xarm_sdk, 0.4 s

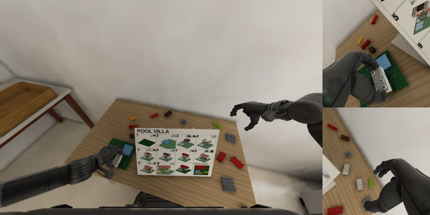R 369 -372 312, 1 0 -100, 97 26 1, 69, tips 15 5 125, 24 89 126, 6 89 125, -10 40 66, -22 39 59. L 267 249 93, 0 0 -100, -96 28 0, 58, tips 15 -9 124, 24 -83 126, 6 -83 125, -11 -43 56, -22 -42 51. Base. Head 0 47. Camera 70 -1 725, 68 0 -73, 0 -100 0
right.set_servo_cartesian([368.9, -372.2, 312.4, 179.6, 0.0, 104.9])
right.set_gripper_position(609)
right.move_thumb(15.2, 4.9, 124.5)
right.move_index(24.1, 88.5, 125.6)
right.move_middle(6.1, 88.7, 125.5)
right.move_ring(-9.8, 40.3, 66.0)
right.move_little(-21.5, 39.3, 59.1)
left.set_servo_cartesian([266.9, 248.9, 93.5, -179.8, 0.0, -106.1])
left.set_gripper_position(516)
left.move_thumb(14.7, -9.5, 124.5)
left.move_index(23.5, -82.6, 125.5)
left.move_middle(6.4, -82.8, 125.4)
left.move_ring(-10.6, -42.7, 55.8)
left.move_little(-22.0, -41.8, 51.3)
base.move(0.0, 0.0, 0.0)
head.move(0.0, 47.0)

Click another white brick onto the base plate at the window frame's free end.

right.set_servo_cartesian([369.0, -372.3, 312.3, 179.6, 0.0, 104.9])
right.set_gripper_position(607)
right.move_thumb(15.3, 5.4, 124.5)
right.move_index(24.2, 88.3, 125.6)
right.move_middle(6.1, 89.3, 125.5)
right.move_ring(-9.9, 40.5, 65.6)
right.move_little(-21.6, 39.4, 58.6)
left.set_servo_cartesian([267.6, 233.0, 77.3, -179.9, 0.0, -106.1])
left.set_gripper_position(384)
left.move_thumb(15.9, -31.0, 122.2)
left.move_index(22.7, -71.1, 124.5)
left.move_middle(5.7, -72.5, 124.1)
left.move_ring(-10.8, -43.0, 55.4)
left.move_little(-21.4, -41.3, 51.7)
base.move(-0.1, 0.0, 0.0)
